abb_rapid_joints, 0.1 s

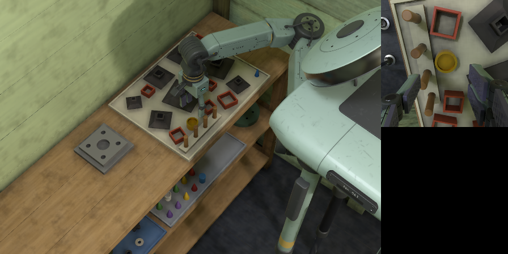R joints 59 94 -78 129 -79 96 -17, 589 36 866, 0 1 -100, 100 -4 -1, 58. Torso joints 612. Base. Camera -179 793 2247, 42 -41 -81, -70 -71 -1
MoveAbsJ [59.1,94.2,-78.2,128.7,-78.9,96.3,-17.1], vmax, fine, tool0;
g_MoveTo 58.0;
Set_torso [611.9];
Set_base [0.0,0.0,0.0];

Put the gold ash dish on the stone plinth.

MoveAbsJ [59.2,94.1,-78.6,128.8,-79.5,96.2,-17.4], vmax, fine, tool0;
Set_base [0.0,-0.2,0.0];
